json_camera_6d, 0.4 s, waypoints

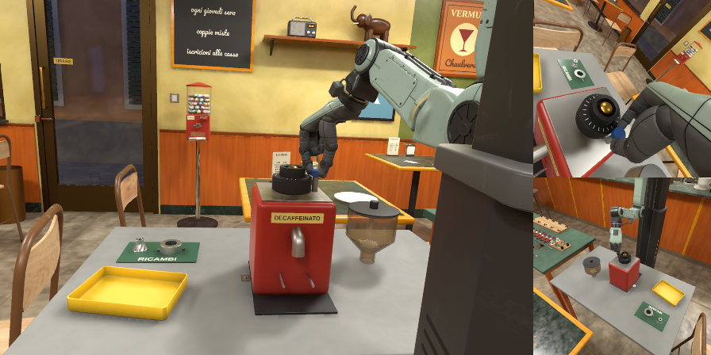R 114 -21 814, -5 98 21, -59 -20 78, 8, tips 20 37 149, 21 75 150, 8 53 77, -13 50 69. Camera 418, 5 -98 -21
{"arm": {"position": [0.114, -0.021, 0.814], "rotation": [-0.804, 0.090, -0.588, -0.593, -0.199, 0.780], "gripper": 0.008, "thumb": [0.020, 0.037, 0.149], "index": [0.021, 0.075, 0.150], "middle": [0.008, 0.053, 0.077], "ring": [-0.013, 0.050, 0.069]}}

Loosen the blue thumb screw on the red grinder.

{"arm": {"position": [0.113, -0.021, 0.813], "rotation": [-0.672, 0.120, -0.731, -0.739, -0.176, 0.650], "gripper": 0.009, "thumb": [0.020, 0.036, 0.149], "index": [0.021, 0.076, 0.150], "middle": [0.008, 0.053, 0.078], "ring": [-0.013, 0.050, 0.070]}}
